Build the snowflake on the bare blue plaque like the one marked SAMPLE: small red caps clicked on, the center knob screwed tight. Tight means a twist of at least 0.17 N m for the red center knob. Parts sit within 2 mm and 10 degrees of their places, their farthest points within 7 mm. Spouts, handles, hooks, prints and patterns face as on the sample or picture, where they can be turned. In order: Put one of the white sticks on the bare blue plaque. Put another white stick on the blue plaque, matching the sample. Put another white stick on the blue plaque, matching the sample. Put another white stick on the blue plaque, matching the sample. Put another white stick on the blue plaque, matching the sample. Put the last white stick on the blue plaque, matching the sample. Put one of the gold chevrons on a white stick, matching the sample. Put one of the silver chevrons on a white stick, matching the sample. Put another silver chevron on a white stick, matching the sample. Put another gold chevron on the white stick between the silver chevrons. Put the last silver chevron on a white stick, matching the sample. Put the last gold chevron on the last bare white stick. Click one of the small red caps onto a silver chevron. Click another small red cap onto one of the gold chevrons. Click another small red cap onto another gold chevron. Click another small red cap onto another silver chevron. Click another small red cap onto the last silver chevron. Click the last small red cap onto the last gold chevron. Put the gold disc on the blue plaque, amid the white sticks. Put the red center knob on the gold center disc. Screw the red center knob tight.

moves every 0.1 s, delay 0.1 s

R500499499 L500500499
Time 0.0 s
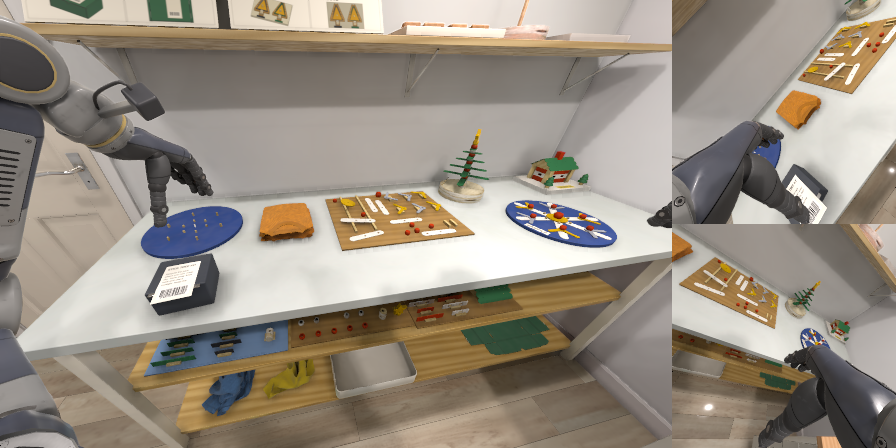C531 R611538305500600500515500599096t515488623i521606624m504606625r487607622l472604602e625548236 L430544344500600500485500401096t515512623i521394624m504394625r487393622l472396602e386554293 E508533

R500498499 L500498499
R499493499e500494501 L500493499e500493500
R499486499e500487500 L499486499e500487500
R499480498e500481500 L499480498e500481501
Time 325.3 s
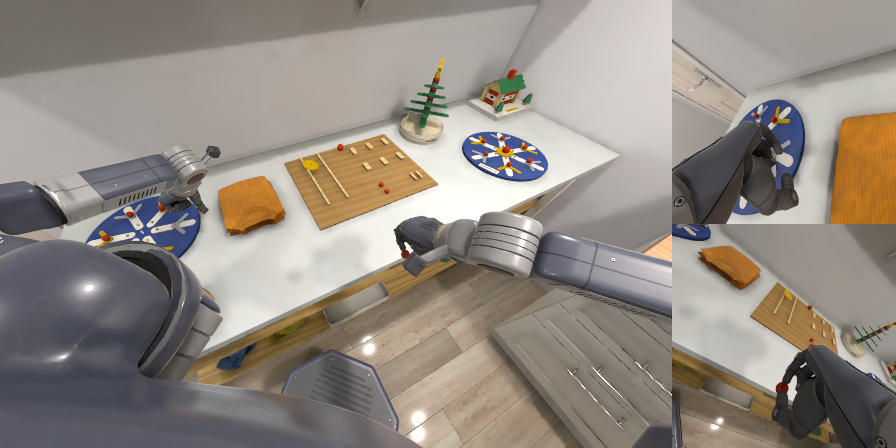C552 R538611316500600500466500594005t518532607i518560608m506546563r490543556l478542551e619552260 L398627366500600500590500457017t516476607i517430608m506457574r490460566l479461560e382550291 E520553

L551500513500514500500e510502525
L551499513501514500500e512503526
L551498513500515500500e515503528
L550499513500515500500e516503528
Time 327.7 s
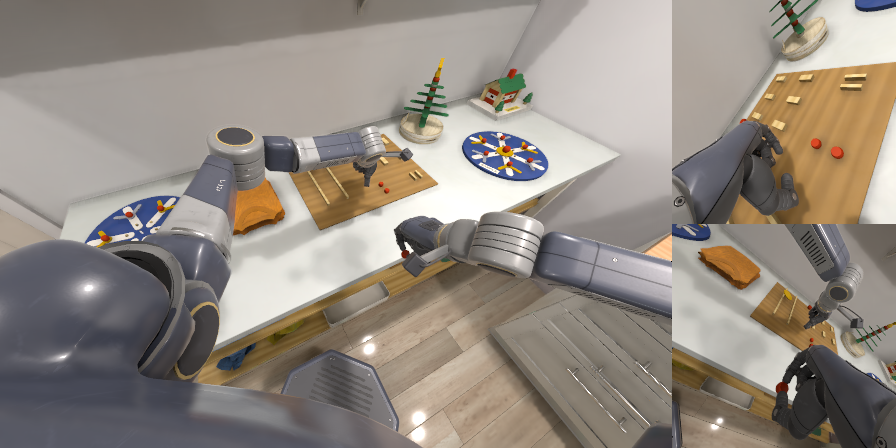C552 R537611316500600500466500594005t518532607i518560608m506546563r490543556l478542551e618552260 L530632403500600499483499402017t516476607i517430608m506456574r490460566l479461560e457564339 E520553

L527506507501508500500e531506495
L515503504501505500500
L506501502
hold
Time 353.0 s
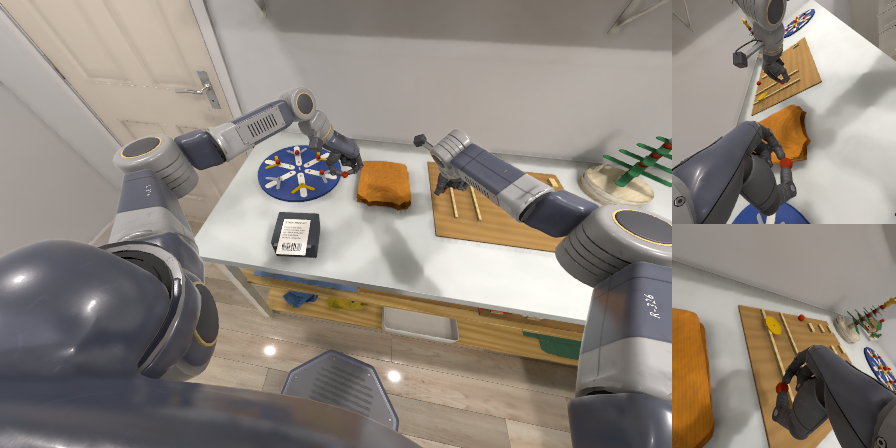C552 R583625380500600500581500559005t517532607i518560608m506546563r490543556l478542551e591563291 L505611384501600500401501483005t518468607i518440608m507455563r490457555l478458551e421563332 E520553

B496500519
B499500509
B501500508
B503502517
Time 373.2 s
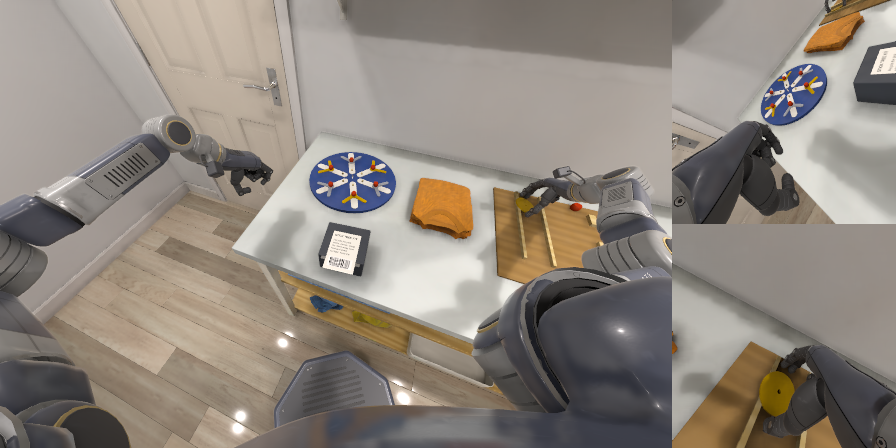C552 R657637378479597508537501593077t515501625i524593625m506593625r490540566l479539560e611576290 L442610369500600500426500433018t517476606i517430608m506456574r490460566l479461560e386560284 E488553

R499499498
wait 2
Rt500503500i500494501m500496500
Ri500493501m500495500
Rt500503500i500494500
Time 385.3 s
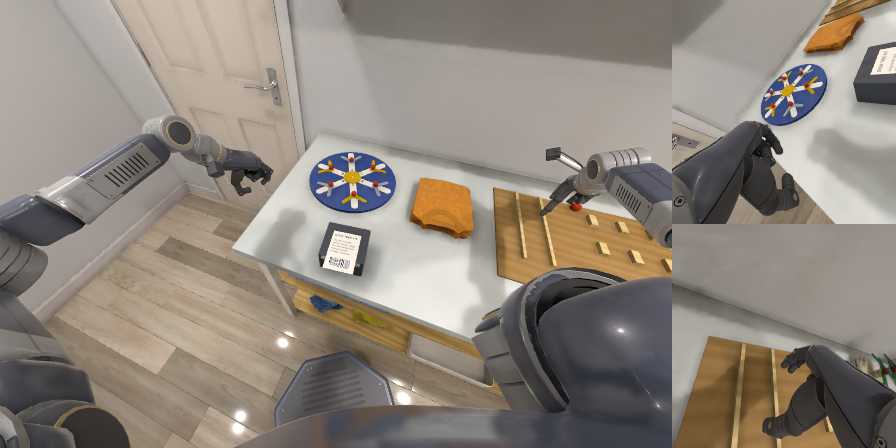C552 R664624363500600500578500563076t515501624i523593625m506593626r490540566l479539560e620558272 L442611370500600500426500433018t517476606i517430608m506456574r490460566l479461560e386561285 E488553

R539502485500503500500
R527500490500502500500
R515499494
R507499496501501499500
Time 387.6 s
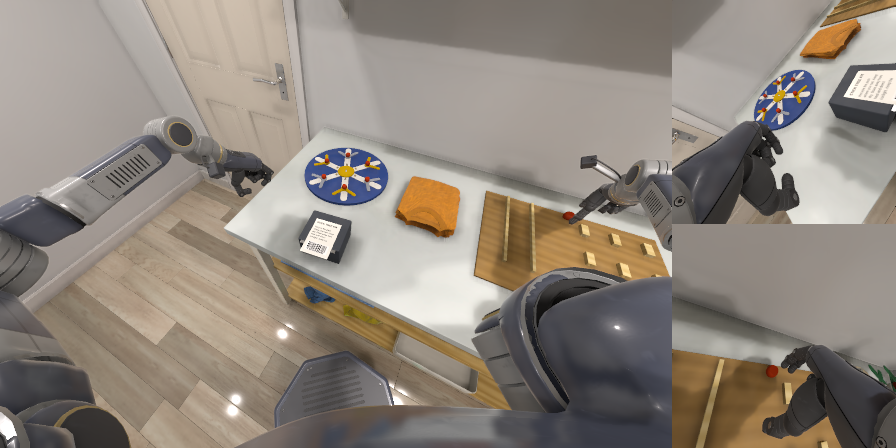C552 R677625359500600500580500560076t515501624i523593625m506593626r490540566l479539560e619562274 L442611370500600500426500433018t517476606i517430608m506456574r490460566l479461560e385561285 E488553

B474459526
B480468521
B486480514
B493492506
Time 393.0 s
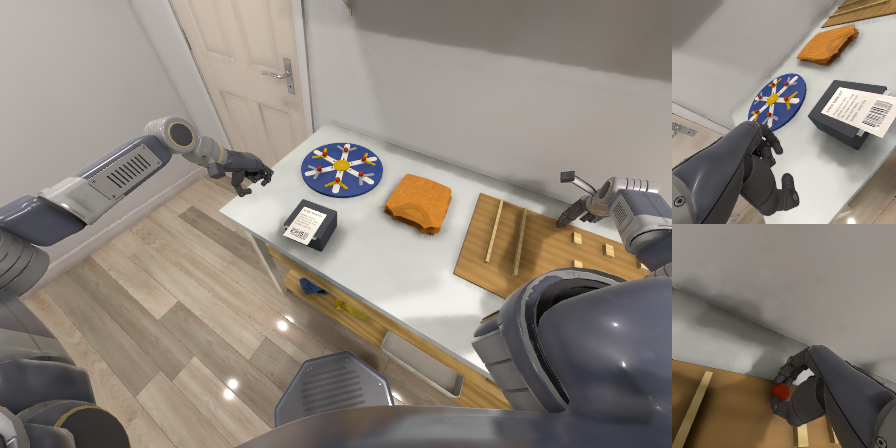C552 R677638360500600500580500561019t515527624i524561625m507563625r490540560l479540554e617570277 L442612370500600500426500433018t517476606i517430608m506456574r490460566l479461560e386561285 E488553

R499498499
R499496499r499501499l500501499
R499493498
R500489498
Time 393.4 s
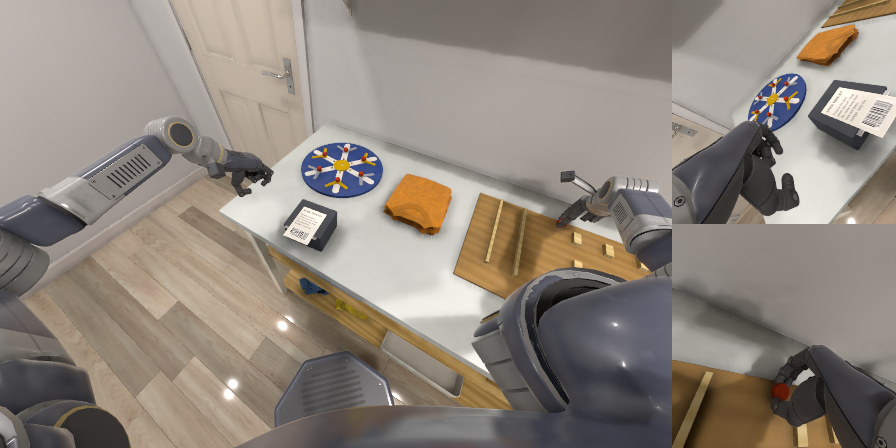C552 R677638360500600500580500561019t515527624i523561625m507563625r490540558l479541553e617569277 L442612370500600500426500433018t517476606i517430608m506456574r490460566l479461560e386561285 E488553

R498485499500499500500r500501499l500501499
R494483501500497500500e502489497
R488483502500494500500
R481483504500489500500r500502499
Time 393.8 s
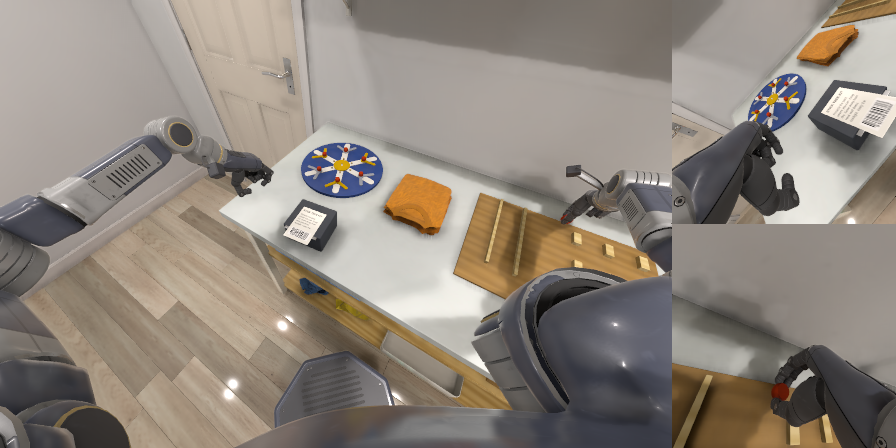C552 R676632361500600500578500563019t515527624i523561625m507563625r490541557l478542552e618565275 L442611370500600500426500433018t517476606i517430608m506456574r490460566l479461560e386561285 E488553

R475485505500485500500
R471486507500482500500
R469488508500481500500
R468491508500481500500e501499495
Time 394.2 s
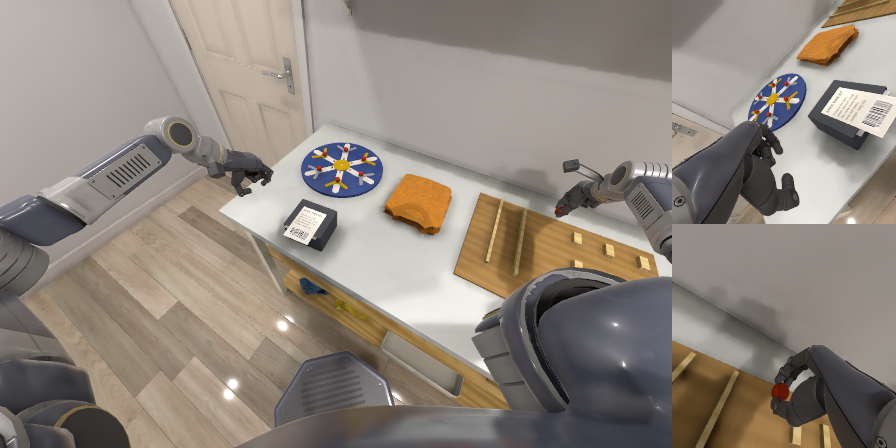C552 R665626364500600500561500579019t515527624i523561625m507563625r490543556l478542551e620564270 L442611370500600500426500433018t517476606i517430608m506456574r490460566l479461560e386560285 E488553

R468494507500481501500e500499495
R469496507500481501500
R469499507500482500500
R469499507501482500500
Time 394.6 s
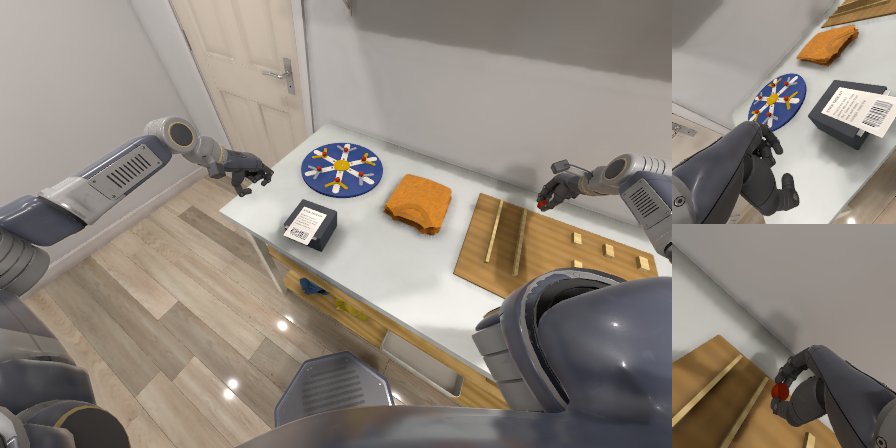C552 R651624368500600500536500593019t515527624i523561625m507563625r490543556l478542551e620565268 L442612370500600500426500433018t517476606i517430608m506456574r490460566l479461560e386561285 E488553

R470499507500481500500
R470499507500481501500
R469499508500482501500
R469499508500482500500e497505509
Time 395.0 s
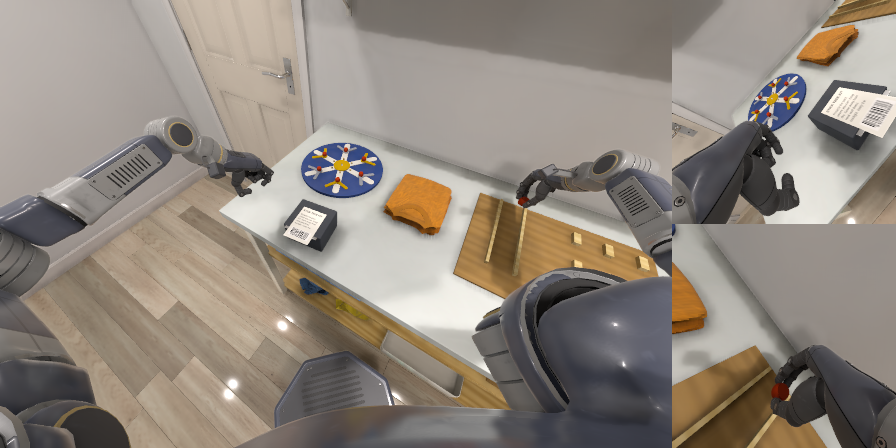C552 R638624371500600500509500600019t515527624i523561625m507563625r490543556l478542551e619569270 L442612370500600500426500433018t517476606i517430608m506456574r490460566l479461560e386561285 E488553

R469499508500481500500e497503510
R469499507500481500500e497503512
R469499507500482500500e496504513
R469498507500482500500e495504514
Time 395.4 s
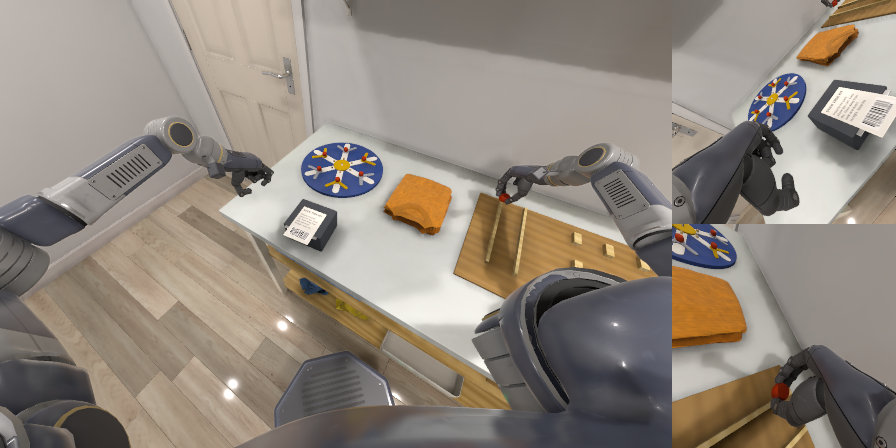C552 R625624375500600500480500598019t515527624i523561625m507563625r490543556l478542551e618570275 L442611370500600500426500433018t517476606i517430608m506456574r490460566l479461560e386560285 E488553

R469499507500482501500e495503517
R470500507500482501500
R470499508500481500500
R469498508501481500500
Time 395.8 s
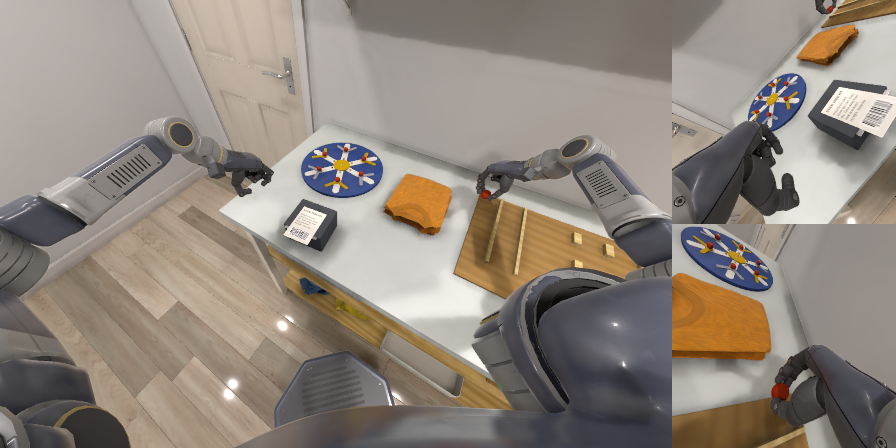C552 R612624379500600500454500589019t515527624i523561625m507563625r490543556l478542551e615572282 L442611370500600500426500433018t517476606i517430608m506456574r490460566l479461560e386560285 E488553

R469499507500482500500
R469499507500482500500
R469499507500481500500
R469499507500481500500e488496523
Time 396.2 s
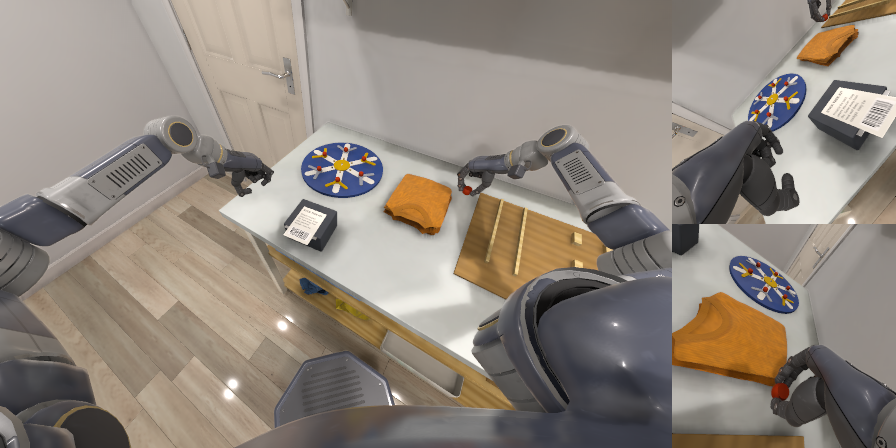C552 R599624383500600500431500573019t515527624i523561625m507563625r490543556l478542551e611573291 L442611369500600500426500433018t517476606i517430608m506456574r490460566l479461560e386560285 E488553

R469498507500482500500
R469499507500482500500
R468500507500481500500
R468501508500481500500
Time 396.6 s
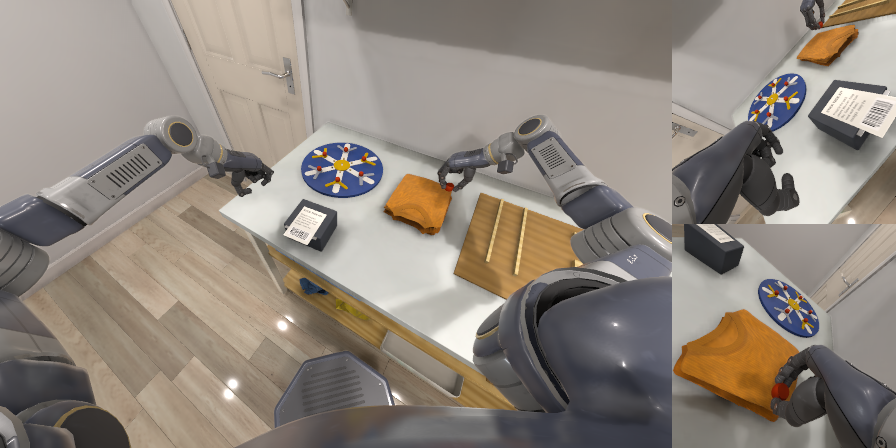C552 R586624386500600500414500550019t515527624i523561625m507563625r490543556l478542551e605572301 L442611369500600500426500433018t517476606i517430608m506456574r490460566l479461560e386560284 E488553

R470501507500482500500t499508498i500496499m499494498
R473501506500484500500
R479500504500488500500
R486500502500492500500
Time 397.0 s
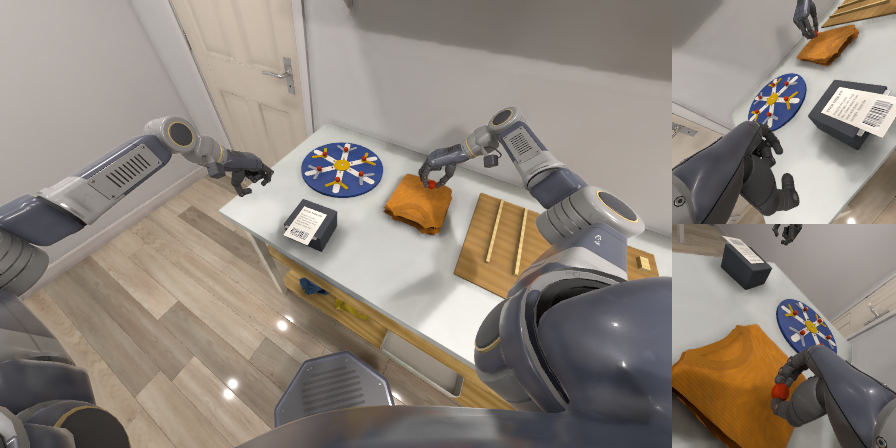C552 R573625390500600500404500527019t514527624i524560625m506563625r490543556l478542551e597571311 L442611369500600500426500433018t517476606i517430608m506456574r490460566l479461560e386560284 E488553

R493499500501495500500
hold
R500499499500500500500
hold
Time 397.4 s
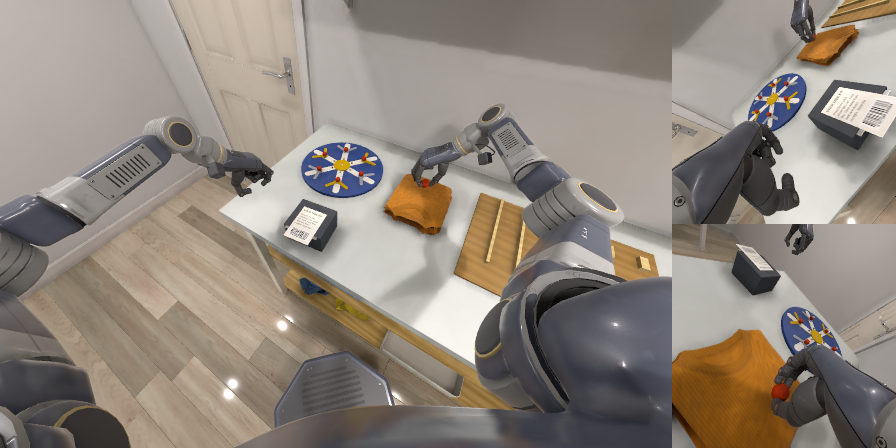C552 R571625391500600500402500520019t514527624i524560625m506563625r490543556l478542551e595571312 L442611369500600500426500433018t517476606i517430608m506456574r490460566l479461560e386560284 E488553

hold
B501502499
Rt501509498 B505507498
B510514496
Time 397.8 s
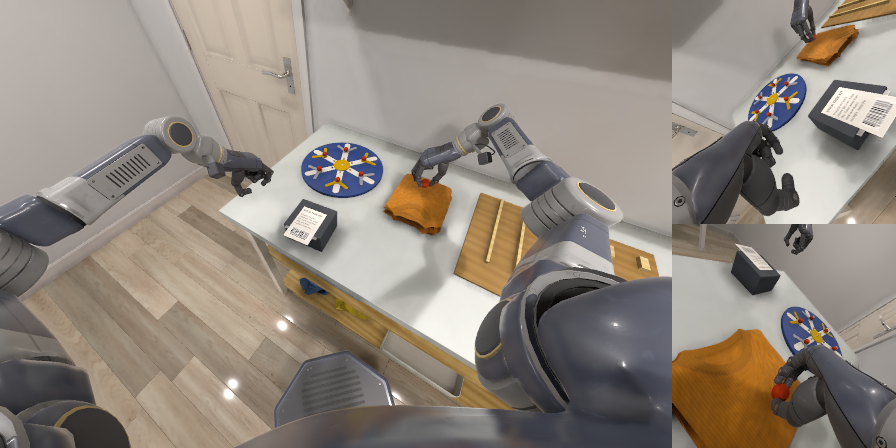C552 R571625391500600500402500521019t514527624i524560625m506563625r490543556l478542551e594571313 L442611369500600500426500433018t517476606i517430608m506456574r490460566l479461560e385560285 E488553

B516521494
B522528491
B527534489
B530540488
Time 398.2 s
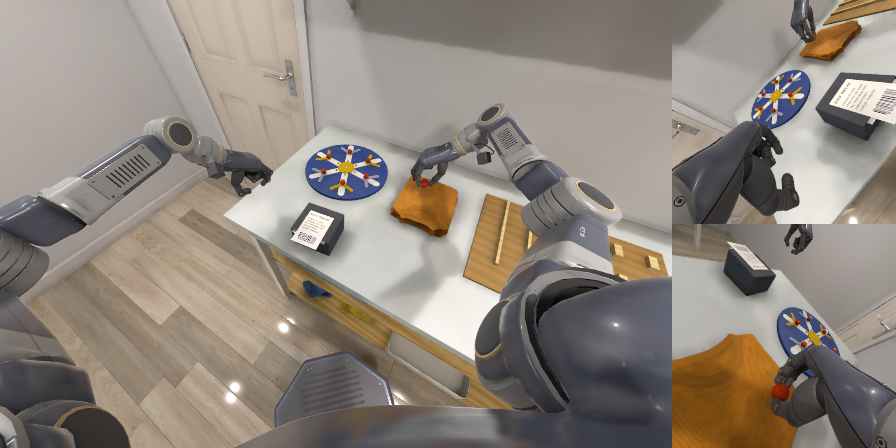C552 R570625391500600500402500521019t515527624i524560625m506562625r490543556l478542551e592571314 L441611370500600500426500433018t517476606i517430608m506456574r490460566l479461560e383561287 E488553

B533545486
B537548485
B540551484
B541554484
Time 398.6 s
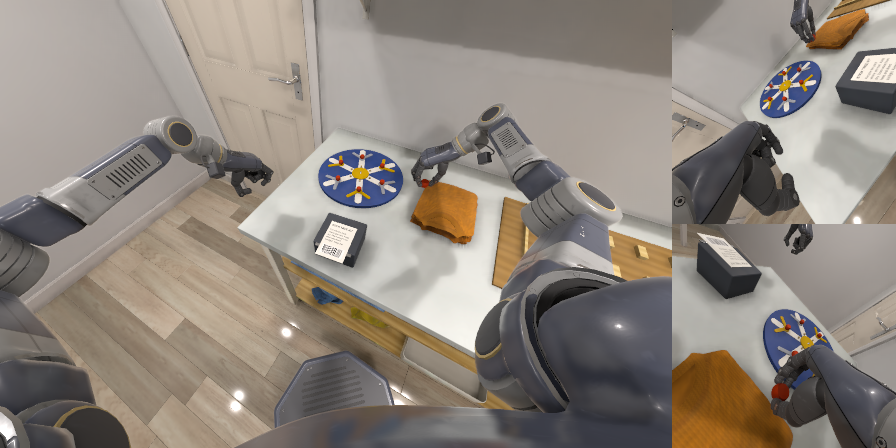C552 R571625391500600500402500521019t515527624i524560625m506562625r490543556l478542551e592571314 L442611370500600500426500433018t517476606i517430608m506456574r490460566l479461560e383561287 E488553

B542555483
B542555483
B541554483
B540552483
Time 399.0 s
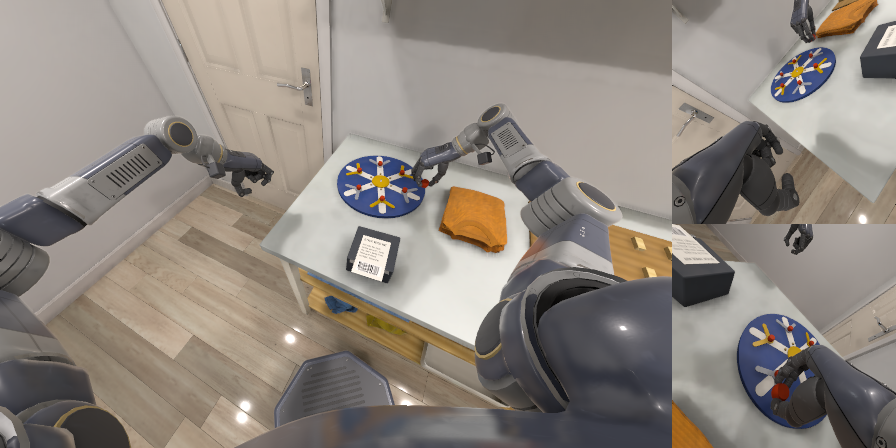C552 R571625391500600500402500521019t515527624i524560625m506562625r490543556l478542551e592571313 L442612369500600500426500433018t517476606i517430608m506456574r490460566l479461560e383560287 E488553

B538549484
B535546486
B532541487
B528536489
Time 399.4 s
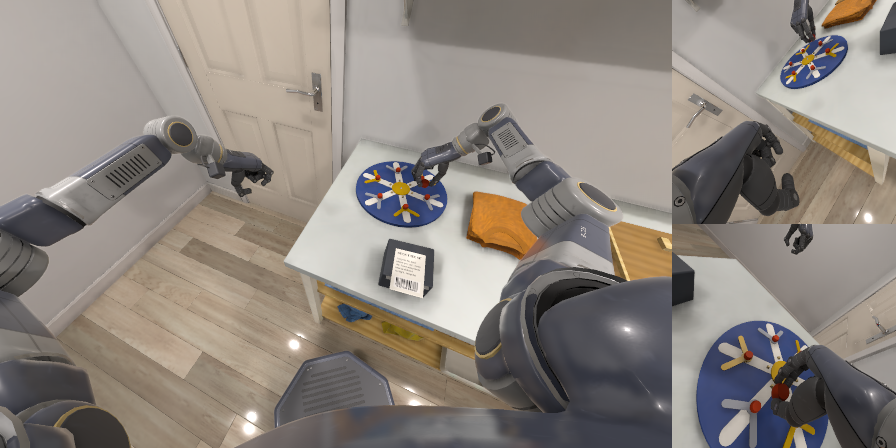C552 R571625391500600500402500521019t515527624i524560625m506562625r490543556l478542551e594571313 L442612369500600500426500433018t517476606i517430608m506456574r490460566l479461560e385560286 E488553

B523530491
B517524493
B512517494
B507510497
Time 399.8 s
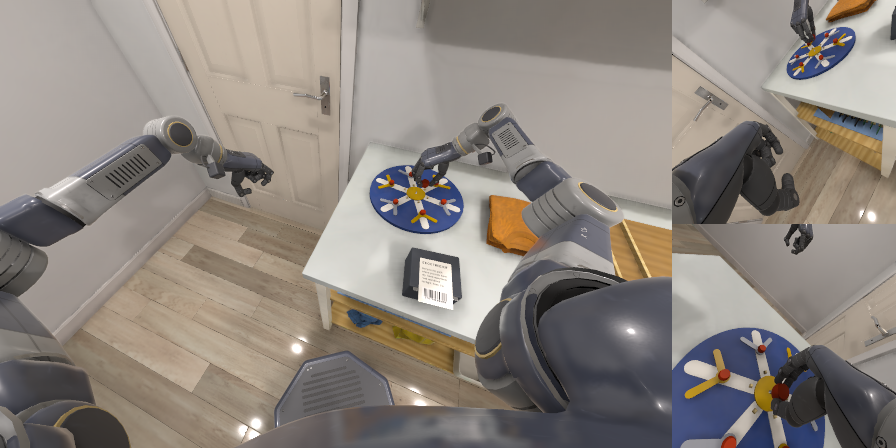C552 R571625390500600500402500521019t515527624i524560625m506562625r490543556l478542551e595571312 L442612369500600500426500433018t517476606i517430608m506456574r490460566l479461560e386560284 E488553

hold
hold
hold
hold
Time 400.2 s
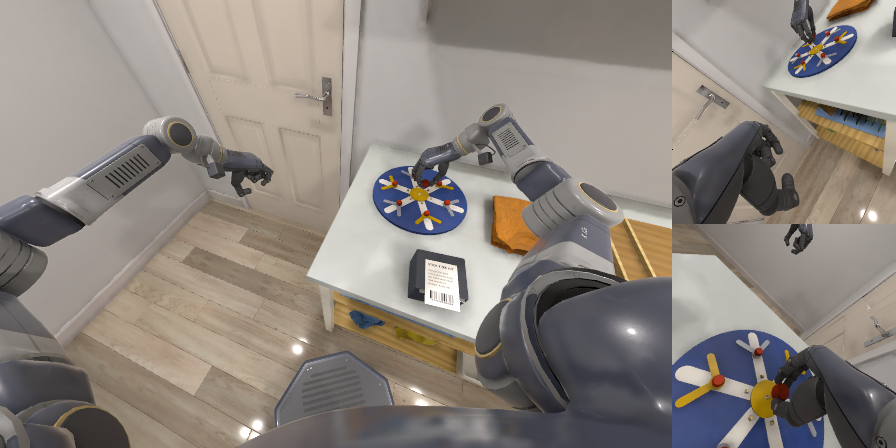C552 R571625391500600500402500521019t515527624i524560625m506562625r490543556l478542551e595571312 L442611369500600500426500433018t517476606i517430608m506456574r490460566l479461560e386560284 E488553

hold
hold
hold
hold
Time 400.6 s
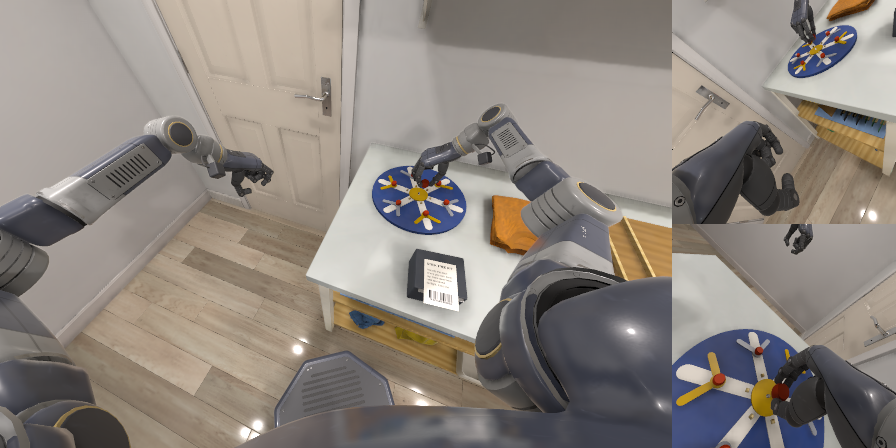C552 R571625391500600500402500521019t515527624i524560625m506562625r490543556l478542551e595571313 L442611369500600500426500433018t517476606i517430608m506456574r490460566l479461560e386560284 E488553

hold
hold
R499502499 L505500498501500499500
R499506500 L513501497501500498500
